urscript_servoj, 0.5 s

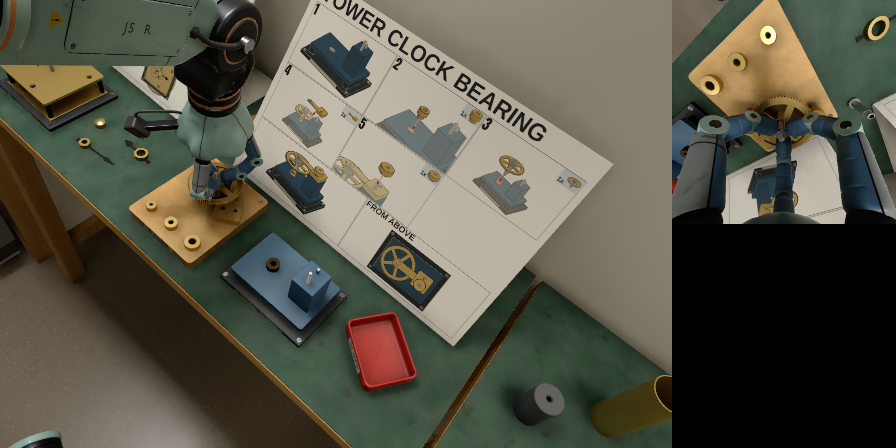R joints -26 29 79 -6 61 -22, 499 241 45, 0 0 -100, 64 77 0, 10, tips 0 -16 132, 10 5 132, -11 6 132. Torso joints 167. Base. Camera 361 -188 612, 39 44 -81, 88 -43 19
servoj([-0.4491, 0.5112, 1.3830, -0.0982, 1.0723, -0.3868])
rq_move(237)
set_thumb([0.000, -0.016, 0.132])
set_index([0.010, 0.005, 0.132])
set_middle([-0.011, 0.006, 0.132])
set_torso([0.167])
set_base([0.000, 0.000, 0.0000])

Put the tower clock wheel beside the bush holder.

servoj([-0.4495, 0.5066, 1.3783, -0.0979, 1.0817, -0.3873])
rq_move(207)
set_thumb([0.000, -0.023, 0.132])
set_index([0.020, 0.011, 0.133])
set_middle([-0.019, 0.011, 0.132])
